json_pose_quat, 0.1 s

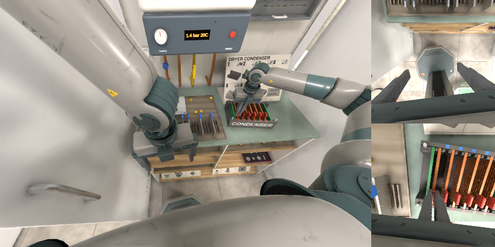R 537 -431 80, 1 0 -100, -28 -96 0, 6. L 280 -2 233, 0 0 -100, 0 -100 0, 128. Camera 127 -20 634, 59 -13 -80, -22 -97 0
{"right": {"position": [0.537, -0.431, 0.080], "rotation": [0.002, -0.990, 0.141, -0.003], "gripper": 0.006}, "left": {"position": [0.280, -0.002, 0.233], "rotation": [0.001, -1.000, 0.000, 0.001], "gripper": 0.128}}

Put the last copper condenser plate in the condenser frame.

{"right": {"position": [0.538, -0.431, 0.080], "gripper": 0.024}, "left": {"rotation": [0.001, -1.000, -0.001, 0.001]}}
